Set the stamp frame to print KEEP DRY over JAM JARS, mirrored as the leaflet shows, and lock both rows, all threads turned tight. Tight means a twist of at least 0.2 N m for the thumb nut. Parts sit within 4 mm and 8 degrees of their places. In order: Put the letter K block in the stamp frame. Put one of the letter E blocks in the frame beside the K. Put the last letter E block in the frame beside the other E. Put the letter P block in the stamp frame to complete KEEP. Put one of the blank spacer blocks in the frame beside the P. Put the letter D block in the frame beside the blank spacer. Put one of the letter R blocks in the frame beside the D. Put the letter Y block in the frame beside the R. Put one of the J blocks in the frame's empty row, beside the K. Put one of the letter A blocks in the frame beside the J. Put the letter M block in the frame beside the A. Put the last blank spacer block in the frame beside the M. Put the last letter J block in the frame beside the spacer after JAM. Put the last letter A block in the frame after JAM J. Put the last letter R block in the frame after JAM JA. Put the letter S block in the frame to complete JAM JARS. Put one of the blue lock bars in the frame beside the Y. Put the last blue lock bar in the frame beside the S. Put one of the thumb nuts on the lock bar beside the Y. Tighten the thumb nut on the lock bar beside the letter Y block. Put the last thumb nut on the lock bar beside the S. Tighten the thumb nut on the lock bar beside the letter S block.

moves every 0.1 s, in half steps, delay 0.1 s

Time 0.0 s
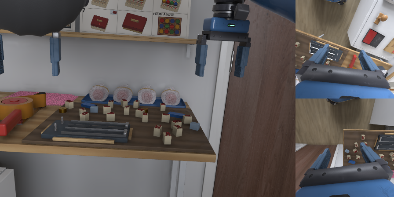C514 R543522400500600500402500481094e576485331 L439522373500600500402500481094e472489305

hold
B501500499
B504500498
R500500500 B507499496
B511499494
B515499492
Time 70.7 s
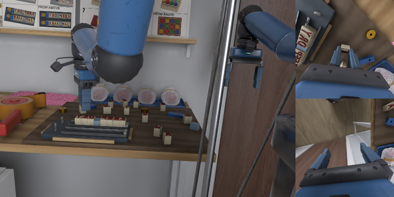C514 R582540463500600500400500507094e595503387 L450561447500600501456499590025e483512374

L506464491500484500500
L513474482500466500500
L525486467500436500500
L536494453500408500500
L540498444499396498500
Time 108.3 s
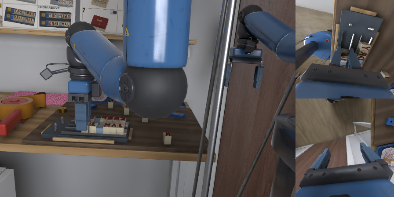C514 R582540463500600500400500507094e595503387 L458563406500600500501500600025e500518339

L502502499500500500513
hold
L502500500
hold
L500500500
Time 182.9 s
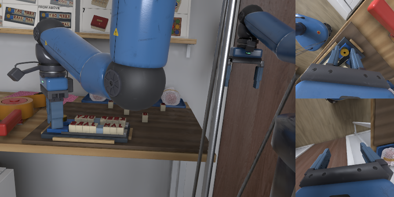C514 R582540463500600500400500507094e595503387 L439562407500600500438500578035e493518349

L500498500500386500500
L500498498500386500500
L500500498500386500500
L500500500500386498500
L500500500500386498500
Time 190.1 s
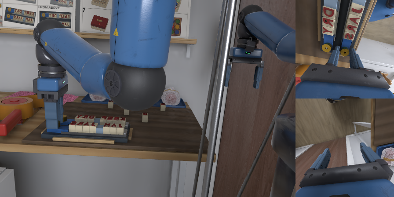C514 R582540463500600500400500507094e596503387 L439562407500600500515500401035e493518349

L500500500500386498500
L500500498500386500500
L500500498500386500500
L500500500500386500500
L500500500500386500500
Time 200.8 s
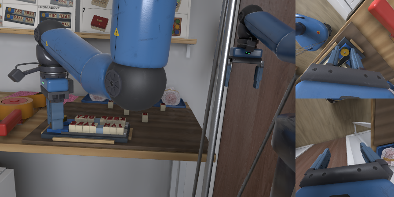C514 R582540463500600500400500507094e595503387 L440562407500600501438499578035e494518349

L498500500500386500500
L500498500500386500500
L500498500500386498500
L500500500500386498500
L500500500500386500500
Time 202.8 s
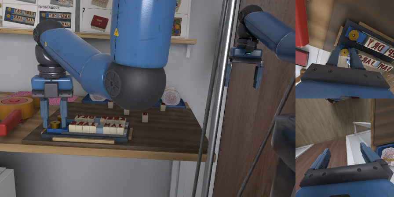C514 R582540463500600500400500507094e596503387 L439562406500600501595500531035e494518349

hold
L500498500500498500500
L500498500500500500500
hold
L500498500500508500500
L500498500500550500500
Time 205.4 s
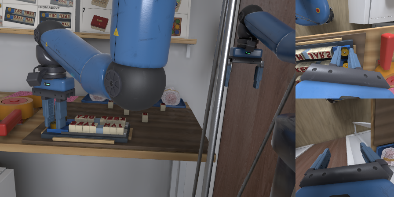C514 R582540463500600500400500507094e596503387 L440563407500600500407500536025e493518349

L500498500500540500500
L500498500500540500500
L500498500500540500500
L500498500500540500500
L500498500500540500500
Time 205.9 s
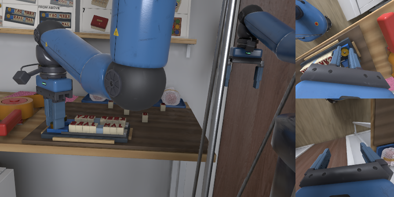C514 R582540463500600500400500507094e595503387 L440563407500600500427500568025e493518349

L500498500500540500500
L498498500500538500500
L498498500500524500500
L500498500
hold
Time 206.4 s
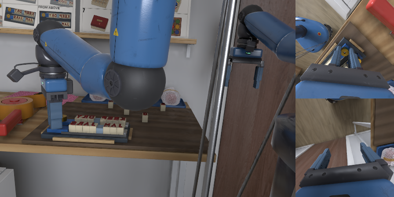C514 R582540463500600500400500507094e596503387 L439563407500600500452500588025e493518349

hold
hold
hold
L500496500
hold
hold
L502496500502500500513
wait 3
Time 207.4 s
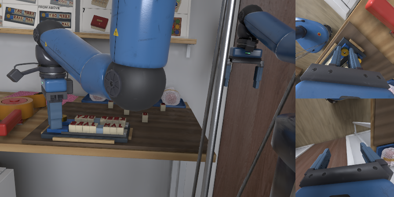C514 R582540463500600500400500507094e595503387 L439563407500600501453499588025e494518349

hold
hold
L500498498
L499490498
L500482498500500500508
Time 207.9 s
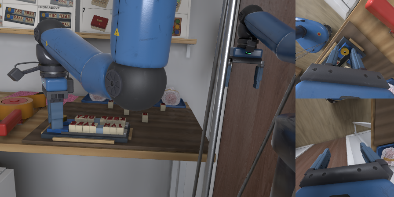C514 R582540463500600500400500507094e596503387 L440562407500600501453499588038e494518349

L503474497
L509470490500500500522
L519472480
L527476472
L528482470
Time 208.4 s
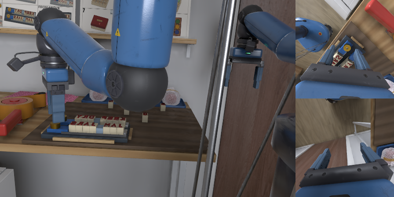C514 R582540463500600500400500507094e595503387 L442555404500600501453499588060e495518347

L525488475
L516494483
L509498490
hold
hold
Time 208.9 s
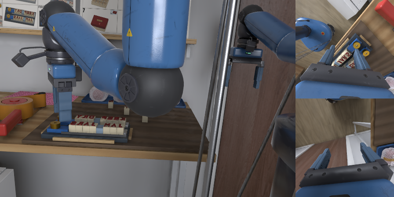C514 R582540462500600500400500507094e596503387 L447552398500600501453499588060e500518342

hold
hold
L495502505500506500485
L486506515500512500475
L473512528500518500500
L464520537500526500500
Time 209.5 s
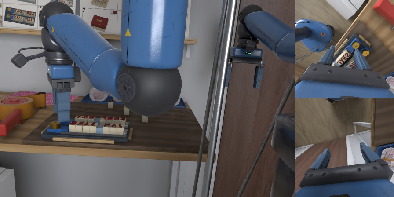C514 R582540462500600500400500507094e596503387 L446553400500600501457499590060e498518344

L470522532500522500500
L483520520500514502500
L494520509
L500520502
L500518498
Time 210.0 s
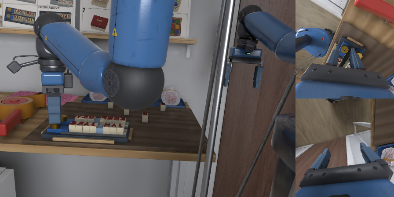C514 R582540463500600500400500507094e595503387 L439559407500600500471500596035e493518349

L500514498500500500477
L500508500
hold
hold
hold
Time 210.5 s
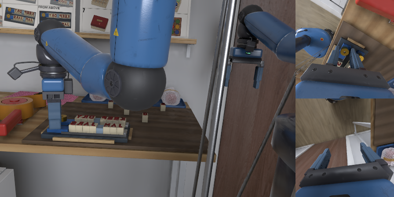C514 R582540463500600500400500507094e596503387 L440562407500600500471500596035e493518349

hold
hold
L500498500500506500500
L500498500500512500500
L500498500500514500500
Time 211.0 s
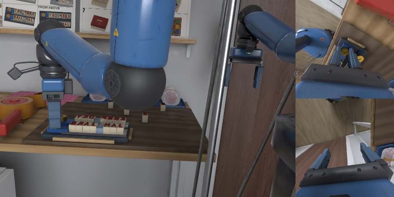C514 R582540463500600500400500507094e595503387 L440562407500600500473500596025e493518349

L500498500502516500500
L500498500502516500500
L500500500500514500500
L500500500500510500500
hold
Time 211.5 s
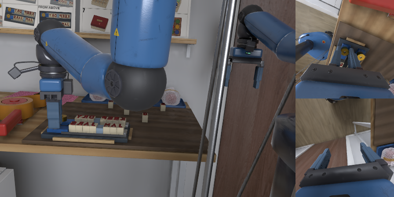C514 R582540463500600500400500507094e596503387 L440562407500600501485499599025e494518349

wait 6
L498502500500502500511
hold
hold
hold
hold
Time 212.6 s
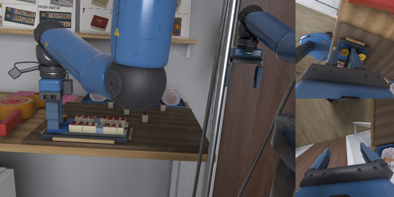C514 R582540463500600500400500507094e596503387 L439562407500600501487499599036e494518349

L500498500
L502498500
hold
hold
hold
L500494500500500500504
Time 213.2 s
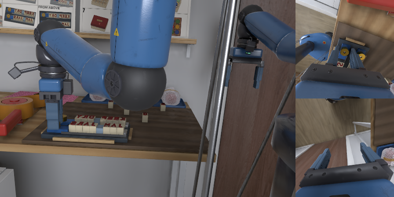C514 R582540463500600500400500507094e595503387 L440562407500600501487499599036e493518349

L500486500500500500510
L500476498
L506470493500500500524
L514470485
L523474475
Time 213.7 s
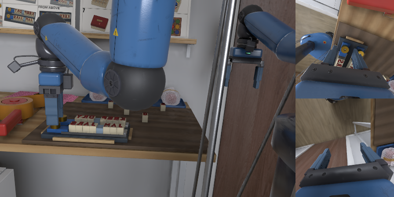C514 R582540463500600500400500507094e595503387 L440558406500600501487499599057e493518349

L528480470
L527486472
L522492479
L514496487
L506498493
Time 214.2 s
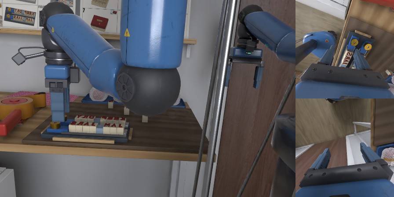C514 R582540462500600500400500507094e596503387 L446553399500600501487499599060e499518343

hold
hold
hold
hold
hold
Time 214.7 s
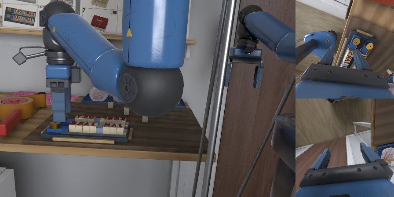C514 R582540463500600500400500507094e595503387 L447553398500600501487499599060e500518342

hold
hold
hold
hold
hold
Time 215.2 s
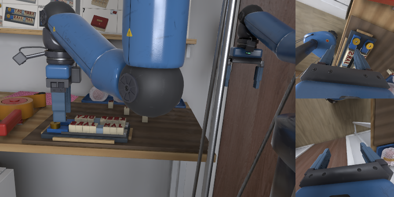C514 R582540463500600500400500507094e596503387 L447553398500600501487499599060e500518342

done
